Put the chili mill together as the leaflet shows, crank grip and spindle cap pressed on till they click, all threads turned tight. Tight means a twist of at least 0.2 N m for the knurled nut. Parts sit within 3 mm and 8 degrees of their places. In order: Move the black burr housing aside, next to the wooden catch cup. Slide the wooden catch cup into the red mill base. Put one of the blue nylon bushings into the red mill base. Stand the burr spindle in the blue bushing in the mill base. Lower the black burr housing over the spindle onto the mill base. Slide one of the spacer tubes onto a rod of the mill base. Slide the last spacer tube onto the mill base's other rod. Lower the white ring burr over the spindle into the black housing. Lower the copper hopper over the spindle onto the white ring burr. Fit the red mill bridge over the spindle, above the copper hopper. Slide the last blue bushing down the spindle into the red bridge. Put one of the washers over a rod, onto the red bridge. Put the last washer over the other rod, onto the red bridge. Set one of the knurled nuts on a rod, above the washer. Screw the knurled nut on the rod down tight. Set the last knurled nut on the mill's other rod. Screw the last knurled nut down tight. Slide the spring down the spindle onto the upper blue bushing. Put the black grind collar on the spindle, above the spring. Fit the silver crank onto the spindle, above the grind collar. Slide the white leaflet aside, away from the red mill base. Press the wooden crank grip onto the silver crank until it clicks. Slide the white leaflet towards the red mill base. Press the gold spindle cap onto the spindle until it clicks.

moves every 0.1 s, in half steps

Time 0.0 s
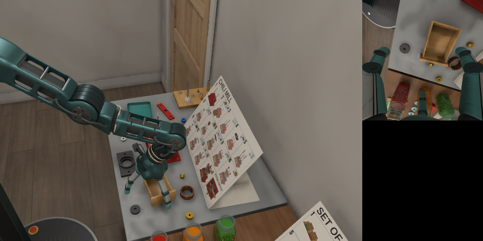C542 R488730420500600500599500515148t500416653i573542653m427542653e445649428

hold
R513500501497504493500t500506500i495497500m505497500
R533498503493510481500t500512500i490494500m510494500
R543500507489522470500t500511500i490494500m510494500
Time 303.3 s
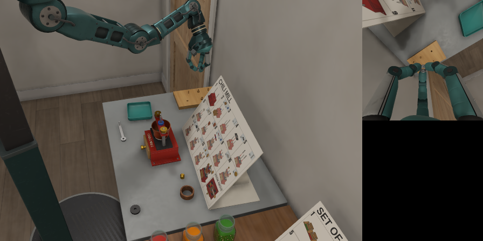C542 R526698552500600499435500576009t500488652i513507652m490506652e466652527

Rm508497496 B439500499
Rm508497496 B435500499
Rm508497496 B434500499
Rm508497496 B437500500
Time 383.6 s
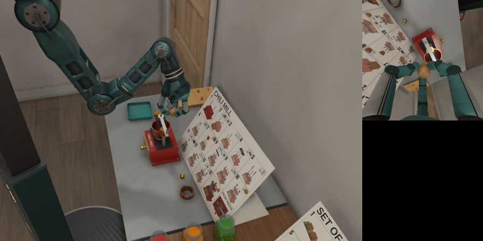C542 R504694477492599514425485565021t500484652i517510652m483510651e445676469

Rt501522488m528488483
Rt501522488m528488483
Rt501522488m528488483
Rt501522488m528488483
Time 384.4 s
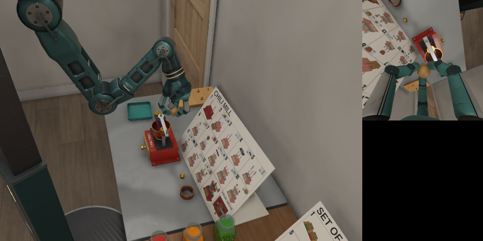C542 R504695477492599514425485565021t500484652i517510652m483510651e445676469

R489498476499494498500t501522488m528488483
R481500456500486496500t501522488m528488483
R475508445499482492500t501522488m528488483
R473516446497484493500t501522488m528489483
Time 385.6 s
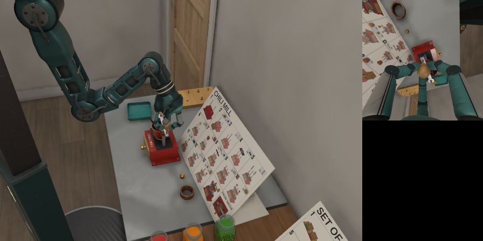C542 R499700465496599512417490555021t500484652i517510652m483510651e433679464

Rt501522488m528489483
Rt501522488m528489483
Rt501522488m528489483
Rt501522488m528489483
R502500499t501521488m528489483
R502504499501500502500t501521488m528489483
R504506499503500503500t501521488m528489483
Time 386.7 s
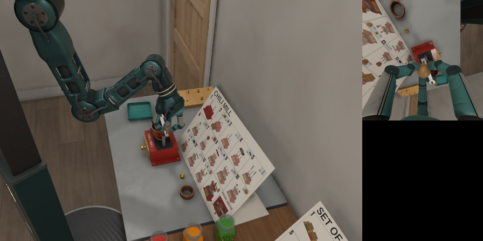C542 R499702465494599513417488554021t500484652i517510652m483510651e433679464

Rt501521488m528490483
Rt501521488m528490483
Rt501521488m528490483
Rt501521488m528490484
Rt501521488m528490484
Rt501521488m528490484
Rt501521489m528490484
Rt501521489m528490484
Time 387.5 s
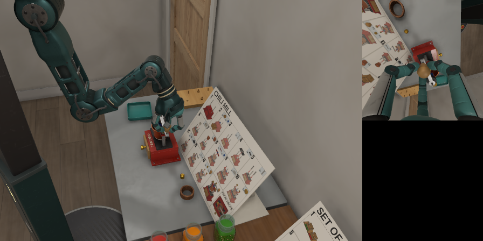C542 R499703465494599513417488554021t500484652i517510652m483510651e432679464

Rt501521489m528490484
Rt501521488i468482477m528490484
R501502502t501521488m528490484
R501512502503500501500t501521488m528490484
R500522500505500502500t501521488m528490484
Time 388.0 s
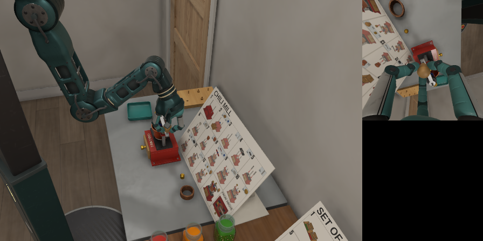C542 R499704466494599514417487554021t500483652i517510652m483510651e432680464

R500524500508500504500t501521488m528490484
R500522500510500503500t501521488m528491484
R499516498511500500500t501521488m528491484
R501512497511500502500t501521489m528491484
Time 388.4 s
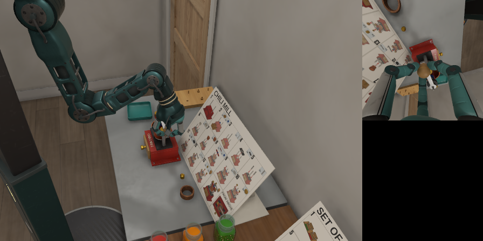C542 R499709466492598521417482553021t500484652i517510652m483510651e431680463

R499512498510500503500t501521489m528491484
R500512500510500503500t501521489m528491484
R499514503t501521488m528491484
R500516504t501521488m528491484
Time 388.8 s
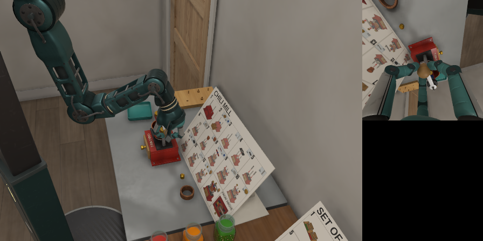C542 R499710465491596527418477552021t500484652i517510652m483510651e431680462

R498520507t501521488m528491484
R496522508t501521489m528491484
Rt501521489m528491485
R497518510t500523487i470483480m527484482
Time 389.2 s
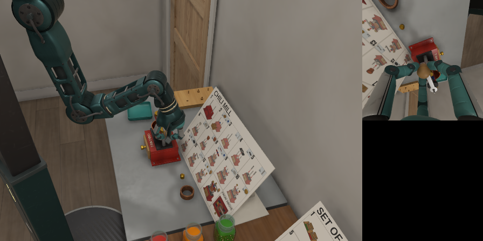C542 R500711465491596527418478552020t500484652i517510652m483510651e430680462

hold
hold
hold
R496504506
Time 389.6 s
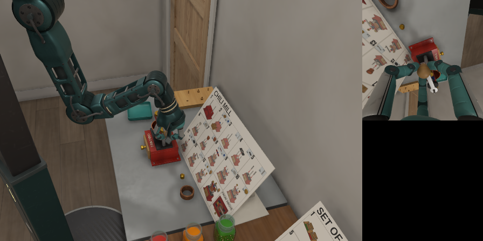C542 R500712465491596527418478552020t500484652i517510652m484509650e430680462

R498494505498500501500
R498490505491500499500
R498486505486500497500
R496486506483500496500
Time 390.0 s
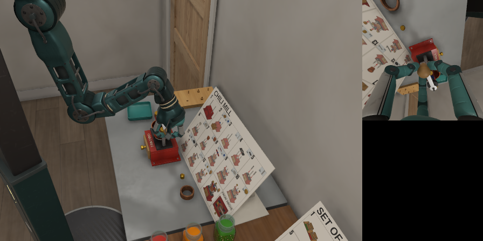C542 R499710466492597522417481553020t500484652i517510652m483510651e430680463

R498486505483500496500
R497486503485500495500
R499486503488500496500
R499492503493500498500
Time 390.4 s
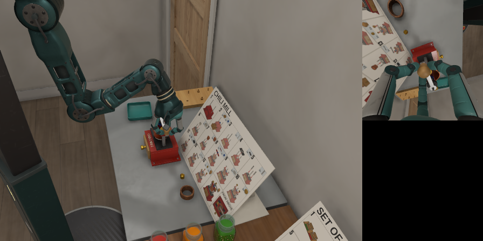C542 R499707466495599511417490555020t500484652i518510652m483510651e430680464

R501496502497500499500
hold
R500500500
hold
hold
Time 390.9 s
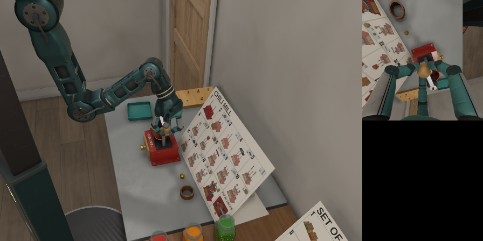C542 R499706466496599509417491555020t500484652i518510652m483510651e429680464

hold
Rt500512494i483491491m515491492
Rt500501500i499500500m501500500
Rt500499500i501500500m499500500
Rt500499500i501501500m499500500
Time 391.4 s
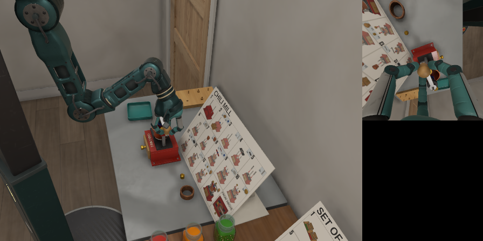C542 R499706466496599509417491555024t500482652i519511653m482511652e430680464

Rt500498499i501501499m499501499
Rt500498499i502501499m499501499
Rt500490500i507504500m492505500
Rt500485501i511506500m487507501
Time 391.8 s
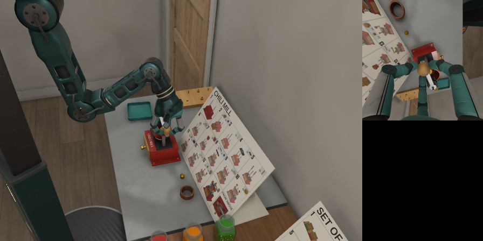C542 R499706466496599509417491555031t500478652i522513652m479512651e430680464

Rt500484501i511507500m487508501
Rt500490500m492504501
hold
hold
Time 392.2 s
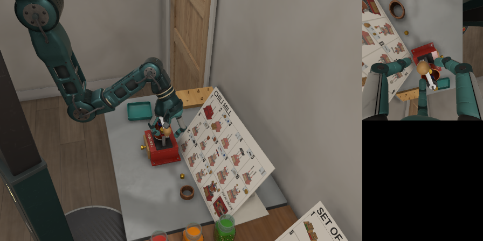C542 R499706466496599509417491555059t500462652i533519652m467519653e430680464

hold
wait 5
R500490500
R500474500
R504458499
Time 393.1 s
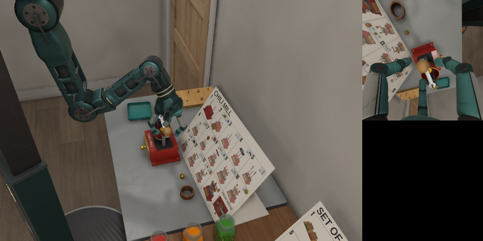C542 R499704466496599509417491555060t500462652i533519652m467519653e431680464

R510450498
R529446498497500499500
R559442497497502497500
R586446496497504497500
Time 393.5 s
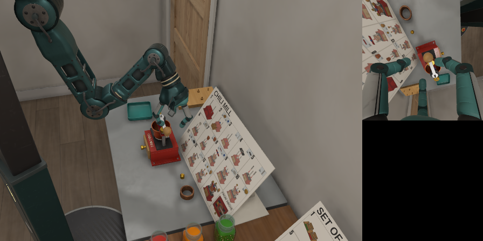C542 R505692466497600508417493555060t500462652i533519652m467519653e443677465

R604458493495506498500
R614470491495508498500
R616476491495508498500
R615478489495506498500
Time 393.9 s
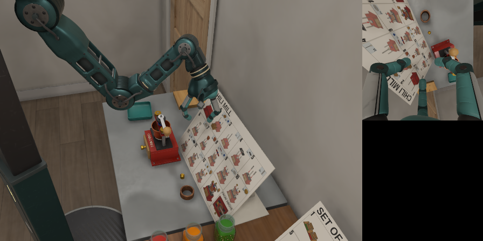C542 R529685464498600505420496560060t500462652i533519652m467519653e464667467

R617478486495506498500
R614480485495506498500
R605484484494506496500
R584494486
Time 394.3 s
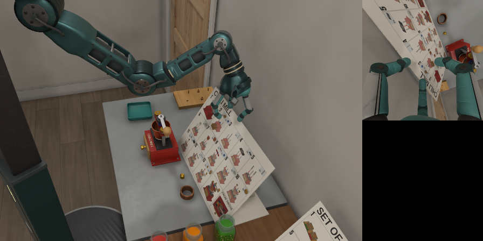C542 R553681461498600501422498563060t500462652i533519652m467519653e481651467

R558506489497502497500
R530512495
R510508498
hold
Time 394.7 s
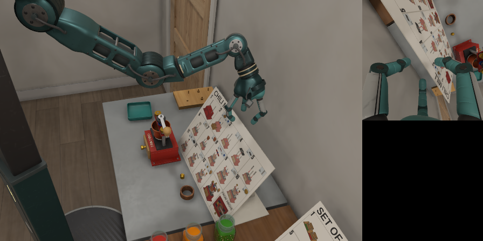C542 R561682459499600500423500564060t500462652i533519652m467519653e486645467

hold
hold
hold
hold
hold
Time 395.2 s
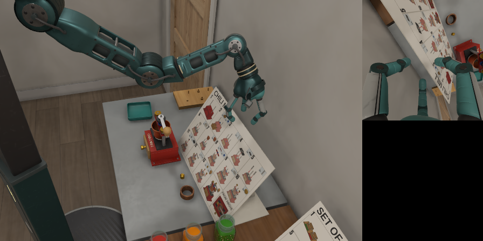C542 R561682459500600500423500564060t500462652i533519652m467519653e485646467

R501520502
R501540502
R498548501
R500542500
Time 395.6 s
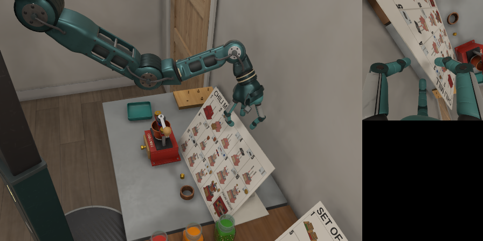C542 R561689459500600500423500564060t500462652i533519652m467519653e484647467

R500526500
R500508500
hold
hold
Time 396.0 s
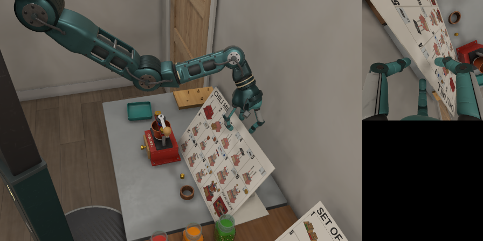C542 R561692459500600500423500564060t500462652i533519652m467519653e483648467

Rt500502500i498499500m503498500
Rt500505500i496498500m505497500
hold
Rt500505500i496498500m505497500
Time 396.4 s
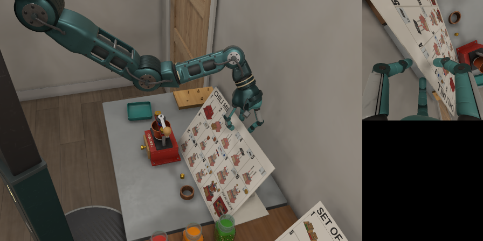C542 R561692459500600500423500564051t500466652i530517652m471517653e483648467

Rt500505500i496498500m505497500
Rt500504500i496498500m505497500
Rt500504500i496498500m505497500
Rt500504500i496498500m505497500
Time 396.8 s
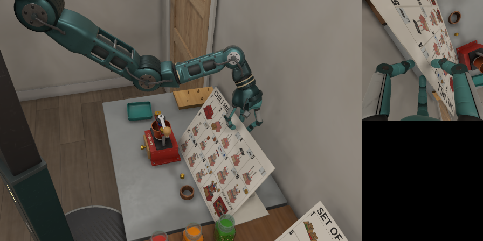C542 R561692459500600500423500564039t500472652i525515652m477513653e483648467

Rt500504500i496498500m505497500
Rt500504500i496498500m505497500
Rt500504500i496498500m505497500
Rt500504500i496498500m505497500
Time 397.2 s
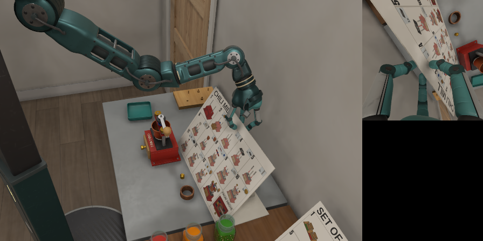C542 R561692459500600500423500564028t500477652i521512652m483510653e483648467

Rt500504500i496498500m505497500
Rt500504500i496498500m505497499
Rt500504500i496498500m505497499
Rt500504500i496498500m505497500
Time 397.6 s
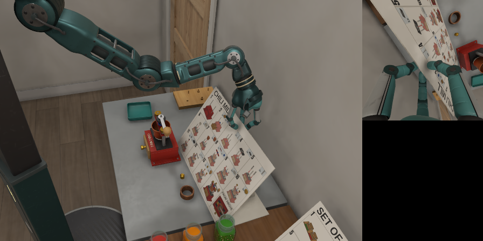C542 R561692459500600500423500564017t500482652i517510653m489506652e483648467

Rt500504500i499500500
Rt500504500m504498500
Rt500504501m505497500
Rt500504501m505497500
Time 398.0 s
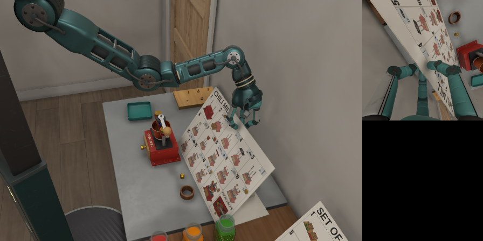C542 R561692459500600500423500564010t500487653i517510653m494504653e483648467

Rt500505500
Rt500506500
Rt500507499
Rt500504497i495497497m506497496
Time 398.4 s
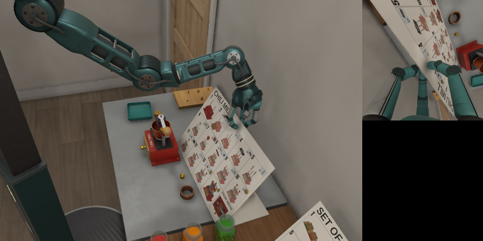C542 R561692459500600500423500564007t500491654i517510653m495503654e483648467

R500500500500502500500i495497498
R503500503500508500500t500505496i492496497m509495495
R507498506500514500500
R507498508500518500500
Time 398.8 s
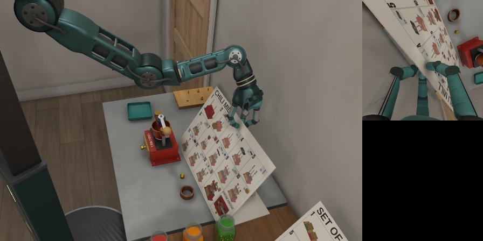C542 R562692460500600500428500569004t500490653i515509652m496502653e484647467

R507498508499518498500
R505498509499518498500
R505498509500518500500
R504498511500514500500
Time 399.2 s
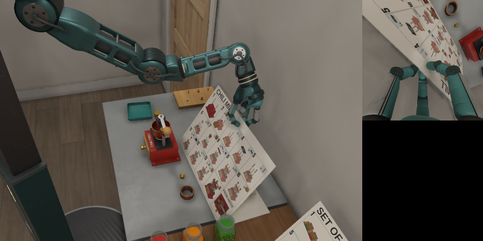C542 R563692462500600500437500578005t500490653i516509653m497502653e487643469

R503500518502512499500
R498500529
R495500538
R493500543
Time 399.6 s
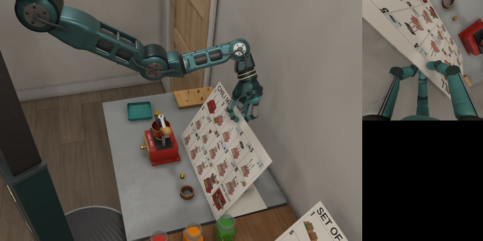C542 R563692468500600500440499580005t500490653i516509653m497502653e488642472

R493500543
R494500541
R494500536
R498500522
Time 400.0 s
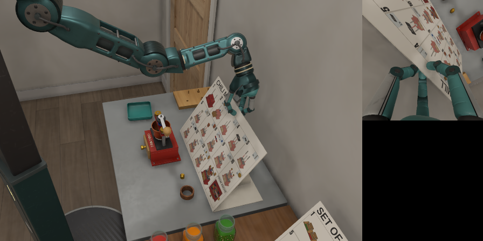C542 R562692476500600500440500580005t500490653i516509652m497502653e487642477

hold
hold
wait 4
Rt500504497i495497497m504498496
Rt500493500i502501499m492504500
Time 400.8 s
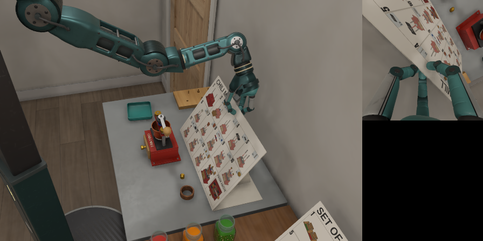C542 R562692477500600500440499580006t500489652i516509652m496502652e487641477

Rt500483500i510506500m480511500
Rt500479501i513507501m476514501
Rt500483500
Rt500492499
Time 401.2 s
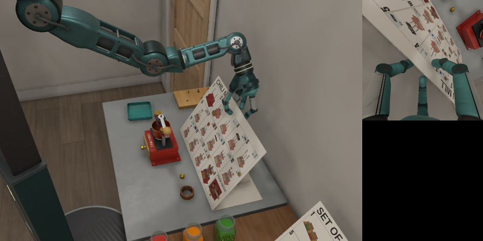C542 R562692477500600500440500580046t500468653i528516653m474515653e487642477

Ri502501500
hold
R503488501
R508470504t500500501
R512460504
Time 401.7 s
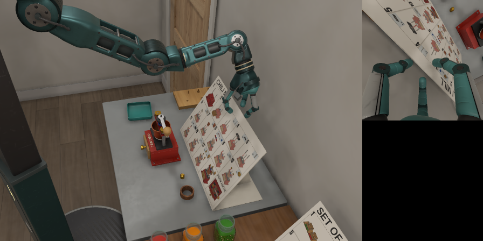C542 R562689477500600500440500580050t500467652i529517653m472516653e488640477

R510464503
R507474502
R503488501
hold
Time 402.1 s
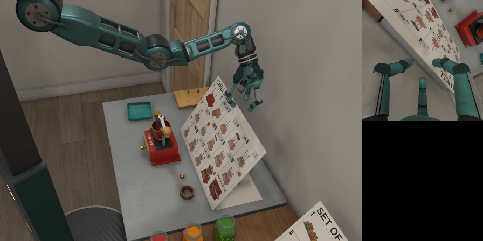C542 R564683477500600500440500580050t500467653i529517653m472516653e490637478

hold
R497472493499508498500t500504500i497498500m503498500
R490450480500518496500t500506500i492495500m505497500
R468472454503538490500t500506500i495497500
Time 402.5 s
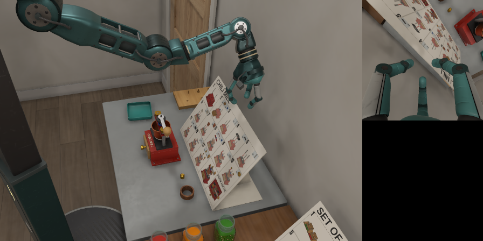C542 R563678476502600500445501584043t500470653i526515653m474515653e490637477

R446518430506558487500t500506500i495497500m505497500
R434554426507566485500t500505500i496498500m505497500
R431572430505566485500t500504498i495497498m505497498
R429584437502562489500t500511496i486492494m513492494
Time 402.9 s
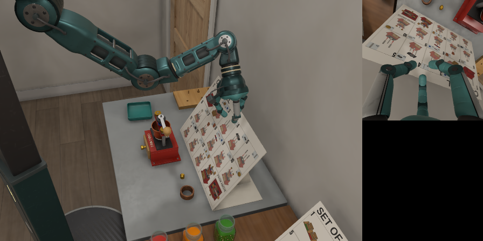C542 R551686461514599502488500599030t500477652i520512653m480512652e479653470

R432590449502556493500t500501500i499500500m501499500
R434598461501550497500
R436602471503544501500
R437606481505538507500
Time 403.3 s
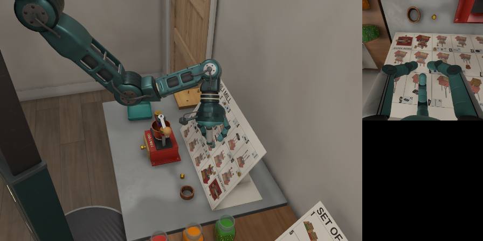C542 R537707451517598497526498597026t500478652i518510652m482511652e467664466

R441606490505532509500
R440606499504528511500
R440604505505524513500
R440594510506522515500
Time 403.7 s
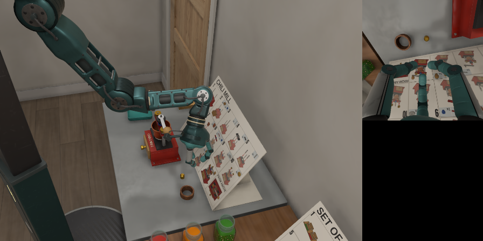C542 R523730451509600498546498589027t500478652i519511652m481511652e461669464

R444582510506518515500
R460562507502512512500
R476542505502508506500
R491522504
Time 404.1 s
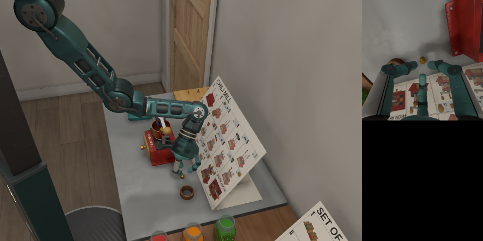C542 R514744452501600500555500583027t500478652i519511652m481511652e460669464

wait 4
R500500500
hold
hold
R500516500
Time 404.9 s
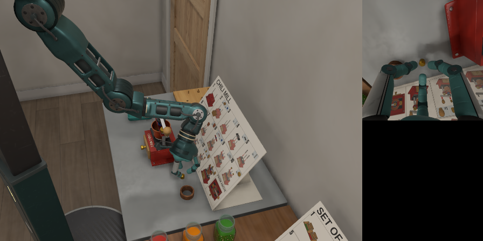C542 R514745452500600500556499583027t500478652i519511652m481511652e460669464

R500530500
R500532500498500501500
R500528500
R500516500500500500500
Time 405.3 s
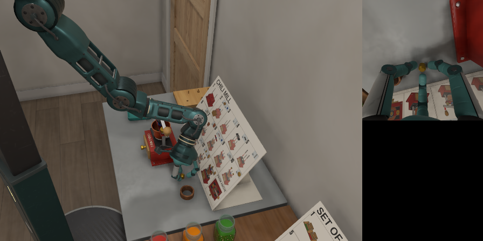C542 R514752452500600500556500583027t500478652i519511652m481511652e463667465

hold
hold
Rt500502500i498499500m502499500
Rt500505500i496498500m504498500
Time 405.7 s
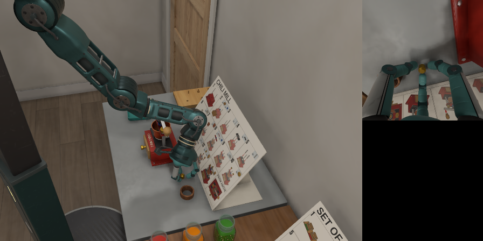C542 R514752452500600500556500583025t500479652i518510652m482510652e463667464

hold
Rt500505500i496498500m504498500
Rt500505500i496498500m504498500
Rt500505500i496498500m504498500
